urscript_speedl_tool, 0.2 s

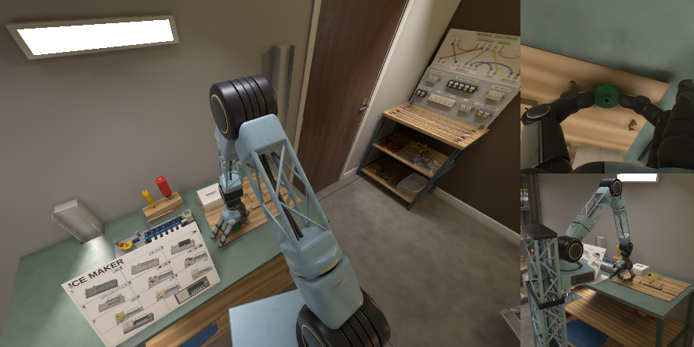R -123 896 550, 0 100 0, -72 0 -69, 37, tips 0 -32 158, 30 119 162, 0 28 160, -30 118 163. Base. Camera 928, 0 69 73, 100 0 0

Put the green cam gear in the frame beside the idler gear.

speedl(in_tool([-0.001, 0.000, -0.039, 0.00, 0.00, 0.00]), a=5)
rq_move(218)
set_thumb([0.000, 0.000, 0.000])
set_index([0.000, -0.029, 0.021])
set_middle([0.000, 0.000, 0.000])
set_ring([0.000, -0.020, 0.016])
set_base([0.000, 0.000, 0.00])
